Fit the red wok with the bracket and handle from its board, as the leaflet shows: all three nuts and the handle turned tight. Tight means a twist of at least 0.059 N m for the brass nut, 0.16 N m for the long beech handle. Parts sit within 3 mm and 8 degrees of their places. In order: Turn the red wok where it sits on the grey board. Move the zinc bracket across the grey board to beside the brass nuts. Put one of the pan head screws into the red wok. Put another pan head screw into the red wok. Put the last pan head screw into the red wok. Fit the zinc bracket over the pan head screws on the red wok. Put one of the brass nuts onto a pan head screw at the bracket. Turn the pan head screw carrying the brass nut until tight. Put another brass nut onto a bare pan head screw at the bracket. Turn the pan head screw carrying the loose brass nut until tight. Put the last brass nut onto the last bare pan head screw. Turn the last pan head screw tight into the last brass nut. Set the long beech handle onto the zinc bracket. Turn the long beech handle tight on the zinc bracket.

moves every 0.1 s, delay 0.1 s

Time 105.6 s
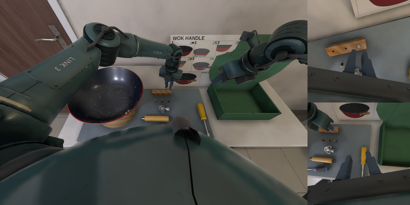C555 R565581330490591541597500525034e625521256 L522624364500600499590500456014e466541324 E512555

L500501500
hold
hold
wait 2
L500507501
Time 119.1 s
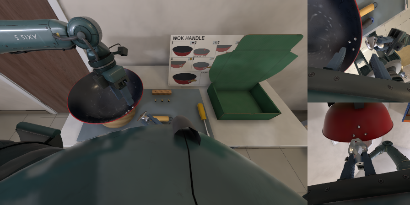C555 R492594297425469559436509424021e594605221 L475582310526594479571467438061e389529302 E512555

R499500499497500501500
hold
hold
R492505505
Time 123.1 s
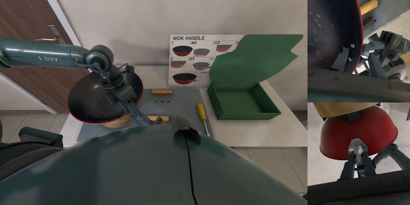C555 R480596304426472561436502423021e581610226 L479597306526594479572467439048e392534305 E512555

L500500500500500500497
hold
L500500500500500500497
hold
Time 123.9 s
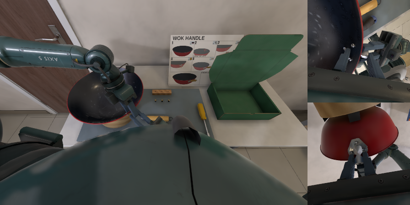C555 R480597304426473561436502423021e581610225 L479597306526594479572467439041e392534305 E512555

hold
hold
hold
hold
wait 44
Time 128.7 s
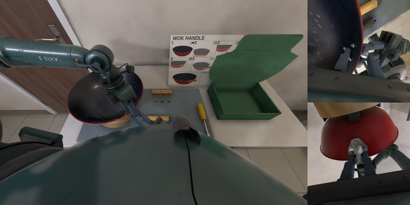C555 R480597304426473561436502423021e581610225 L479597306526594479572467439041e392534305 E512555

hold
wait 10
R500499500500499500514
hold
hold
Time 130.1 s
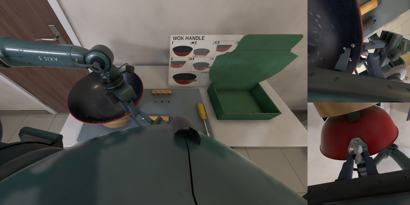C555 R480596304425473561437502423031e581610226 L479597306526594479572467439041e392534305 E512555

hold
R500501500
R504502497
R509503493501500500500
R515502488505499499500
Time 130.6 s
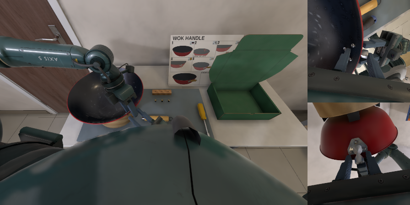C555 R480597304425473560437502423035e582610226 L479597306526594479572467439041e392534305 E512555

R520499486511497497500e532485510
R521494487520494494500
R519489490527492491500
R516490494531492489500
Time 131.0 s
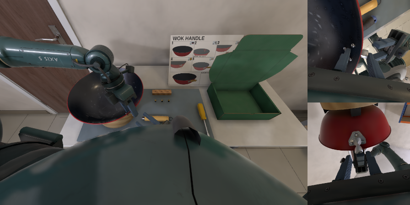C555 R488596298421467552441518421035e594604230 L479597306526594479572467439041e392534306 E512555

R512494498531492489497
R509499502532492488500
R506502506531493487500
R504505510531493485500
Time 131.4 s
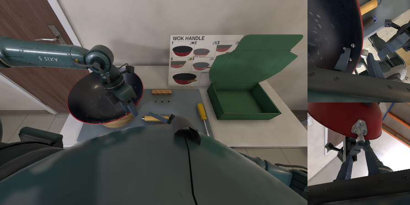C555 R494594297410464526456561434032e604595244 L479597306526594479572467439041e392534305 E512555

R503507513531494485500
R502509515531494485500
R501512516530494485500
R500513519530494485500e497478532
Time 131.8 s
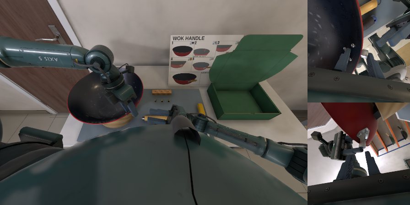C555 R495597302402478503479592467032e606586257 L479597306526594479572467439041e392534305 E512555

R501514520530493484500e496477531
R502514521529493484500e494479527
R502516522529492485500e492480525
R502517523529491486500
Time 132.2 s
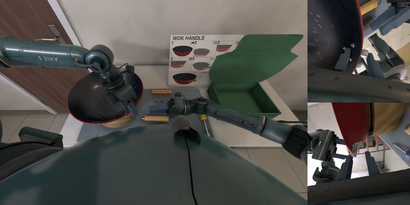C555 R496603310401504489503599510032e605577269 L479597306526594479572467439041e392534305 E512555

R503517524529489486500
R503517525528488486500
R503517526529487485500
R503517527528486485500
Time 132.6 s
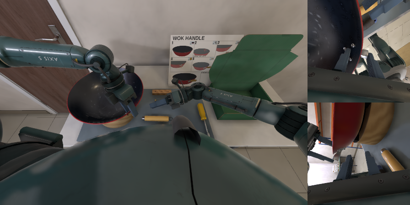C555 R497610321407531481518583553032e599570280 L479597306526594479572467439041e392534305 E512555

R503516527527486486500
R503516527527486486500
R504517529528485485500
R505517530528486485500
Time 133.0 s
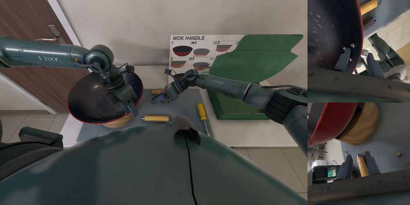C555 R499617333421559482517550585032e590563289 L479597306526594479572467439041e392534305 E512555

R505516531528487485500
R504514527524490487500e485486510
R502510521519492490500e488489507 Le501496499
R502506512511495495500e494494504
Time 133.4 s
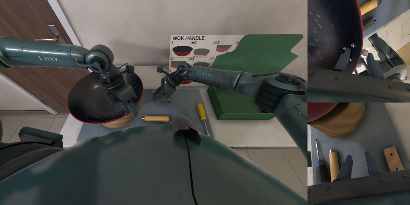C555 R501624345439579496506510599032e582557294 L479597306526594479572467439041e392534305 E512555

Re498499501
R500500501
hold
R499500500500501500491
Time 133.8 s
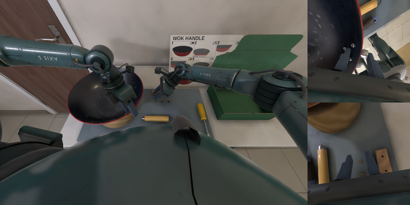C555 R502626348442582501501500600032e580556295 L479597306526594479572467439040e392533306 E512555

R500506499
R501513498500500499489
R501516498
R500515498
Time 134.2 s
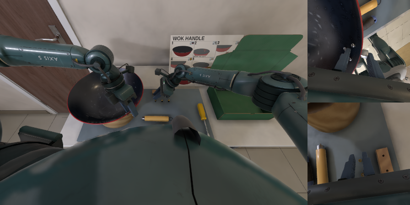C555 R502628348443582501502500600017e580557295 L479597306526594479572467439040e392533306 E512555

R501513499500501500500
R501511500
R501507500
R500502500500500500497
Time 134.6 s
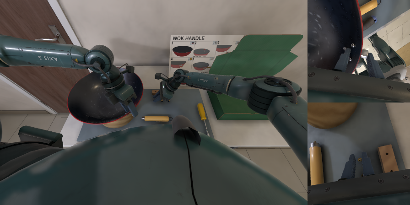C555 R502634348443582501502500600017e579561294 L479597306526594479572467439040e392533306 E512555

hold
R500500500500500500483
hold
hold
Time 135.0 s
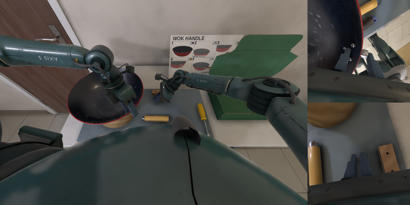C555 R502635348443582501502500600008e579561294 L479597306526594479572467439040e392533306 E512555

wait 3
R500497500
R500493500499500500500
R499483499497502501500
R499476496494504502500
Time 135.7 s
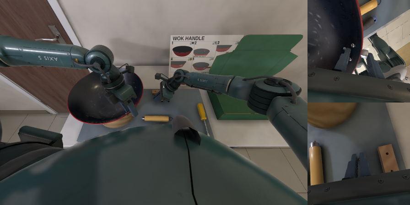C555 R502633348443582501502500600007e579560294 L479597306526594479572467439040e392533306 E512555

R498478490486510503500
R496484485477516505500
R496488482473518506500
R496489482473518506500
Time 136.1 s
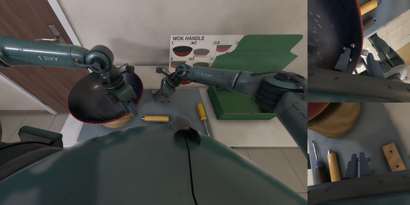C555 R501624344439579493517521596007e582557294 L479597306526594479572467439040e392533306 E512555

R496489483473519506500
R496488483473519506500
R496488484473518506500e511502495
R496488484473518506500
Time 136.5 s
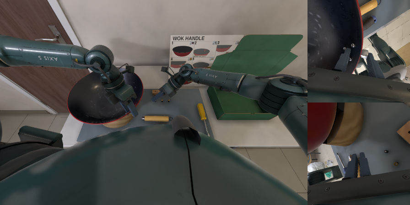C555 R499620336428567483537558573007e586558292 L479597306526594479572467439040e392533306 E512555

R496488485473517506500
R496488485472517507500
R496488486472516507500
R496488487471516507500
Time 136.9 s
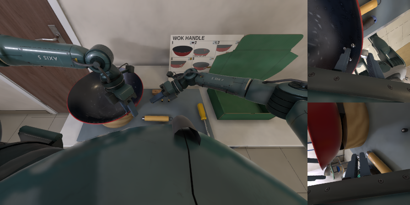C555 R497614329417552479544584532007e591560289 L479597306526594479572467439040e392533306 E512555

R496489487471515506500
R496489487471514506500
R496489488471514506500
R496489489471514506500
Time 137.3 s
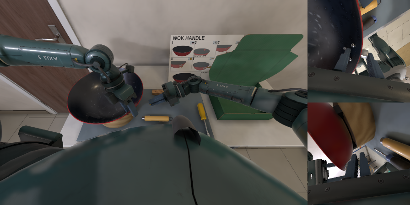C555 R496609324408534480537591483007e596564285 L479597306526594479572467439040e392533306 E512555

R497491489470513506500
R497492490471513506500e510506489
R496492491471514506500
R497493491470514506500
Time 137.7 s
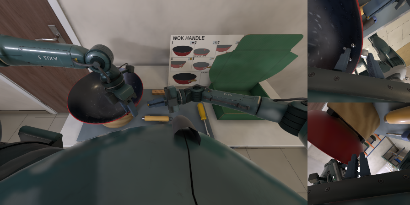C555 R494605319402518489521577440007e601567280 L479597306526594479572467439040e392533306 E512555

R497495491471513507500
R496497492471513507500
R495499493471514507500
R495501493472515507500
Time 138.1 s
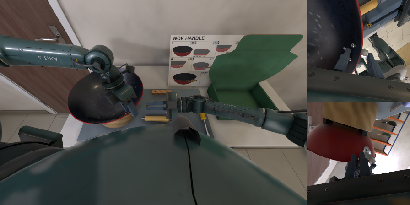C555 R492603315400506504499543410007e605572273 L479597306526594479572467439040e392533306 E512555

R495505493473516508500
R495508493473517508500
R495512494474517508500
R494513494477517506500
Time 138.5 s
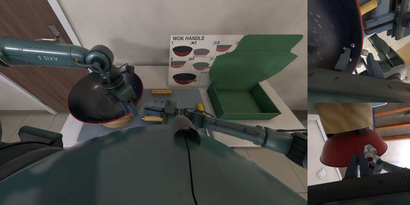C555 R490605312404500527473502404007e606583262 L479597306526594479572467439040e392533306 E512555

R493511494487518502500
R493508496497518497500
R493504498509518490500
R493500499517517485500
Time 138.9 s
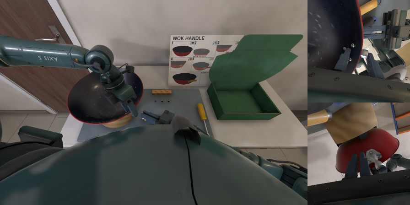C555 R487609310413504550450481415007e598600242 L479597306526594479572467439040e392533306 E512555

R495499500517514486500
R496499500513511490500
R498500500507506494500
R499500500
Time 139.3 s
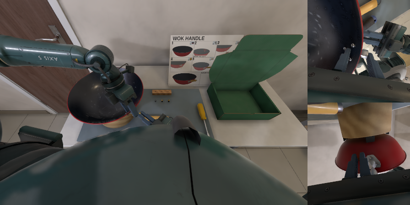C555 R485608310427506568432510427007e582610223 L479597306526594479572467439040e392533306 E512555

hold
hold
hold
Re503500504
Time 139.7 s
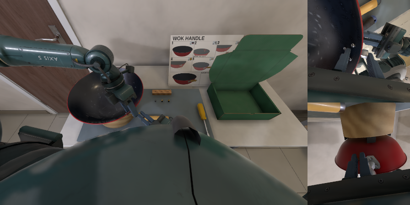C555 R485608310429506570431513428007e580611222 L479597306526594479572467439040e392533306 E512555

Re506499507
Re508498509
Re508497510
R499499500e507497510
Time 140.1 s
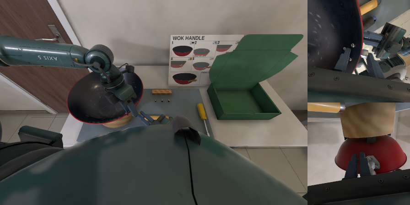C555 R485608310429506570431513429007e583610224 L479597306526594479572467439040e392533306 E512555

R496499498e502499506
R492498496
R487497495
R484496493
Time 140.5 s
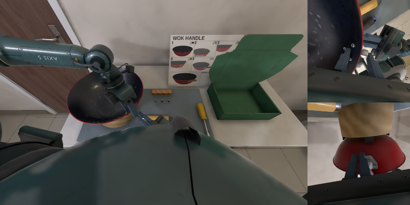C555 R482607309429506570431513429007e583610227 L479597306526594479572467439040e392533306 E512555

R485496495
R488496499
R492496501
R496498502
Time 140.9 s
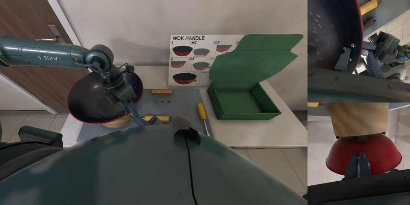C555 R476606308429506570431513429007e578611227 L479597306526594479572467439040e392533306 E512555

R498498502
R498498501
R498499501
R497499501
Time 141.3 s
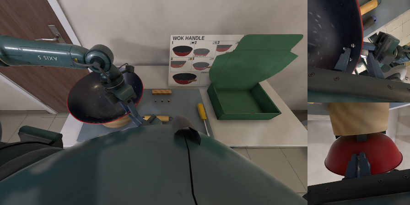C555 R476605308429506570431513429007e577611228 L479597306526594479572467439040e392533306 E512555

R497499501
R498499501
hold
hold
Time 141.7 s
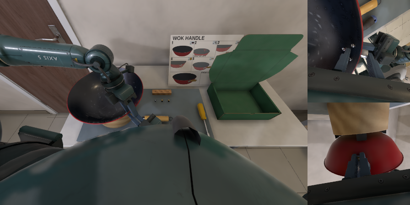C555 R475604309429506570431513429007e577612229 L479597306525594479572467439040e392533306 E512555

hold
L500500500500500499516
hold
L500500500500500500500
hold
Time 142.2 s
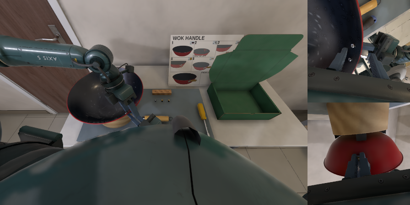C555 R475604309429506570431513428007e577611229 L479597306526594479572466439056e392533305 E512555

L499497502
L497491503
L495484504499497501500
L493478505495491503500
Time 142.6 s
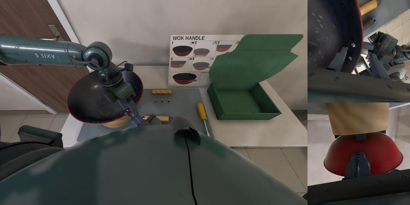C555 R475604309428506570431513428007e577611229 L478594306526594479572467439056e391532305 E512555

L491479506489482506492
L491484505483470511500
L491490504477462515492
L492496503475460516500e504496503
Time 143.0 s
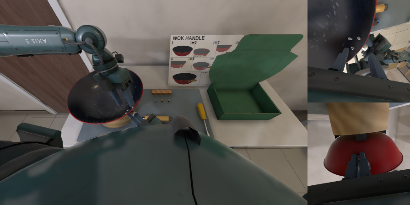C555 R475604309428506570431513428007e577611229 L474586308524592469591468474044e390530303 E512555

L492501503474459517495
L492504503474460518500
L493507503473460518494
L494508504474460518500
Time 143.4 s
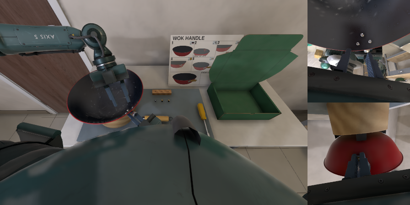C555 R475604309428506570431513428007e577611229 L471587310527582449592495540033e391530304 E512555

L494508504474461518494
L495508505474461518500e496503496
L496509505473461518500e494503494
L497511505472461518500e493505493
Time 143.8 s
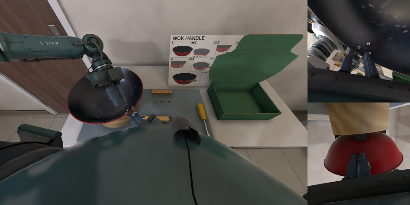C555 R475605309428506570431513428007e577612229 L469590312540568439550539577025e389532303 E512555

L499513504472462518500e493507493
L501515504472462519500e494506493
L502515503474466517500e496503494
Re498504499 L502513501479473513500e496503495
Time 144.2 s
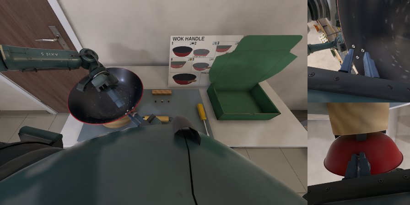C555 R475605309429506570431513428007e577611229 L468596314559556441492576564025e387535300 E512555

L502508501487483509500e496504496
L501504500494492504500e499501498
hold
hold
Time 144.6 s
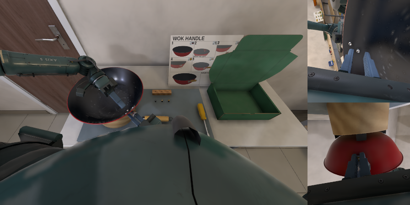C555 R475605309428506570431513428007e576612228 L469599314565553446471584546025e385535299 E512555

hold
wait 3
L500499500
hold
hold
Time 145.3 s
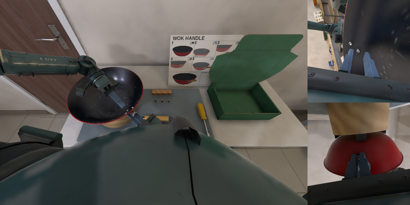C555 R475605309428506570431513428007e576612228 L469599314565553446471584547025e385535299 E512555

hold
L501501499500500501496
L503502498
L504502497
L504503497
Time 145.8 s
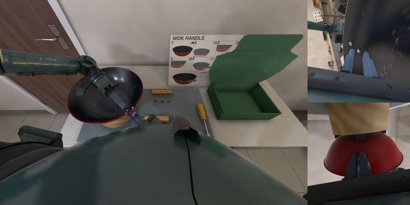C555 R475605309428506570431513428007e576612228 L470599314565553446471583547021e386535299 E512555

L504503497500500500496
L504503497
L504503497
L504502497
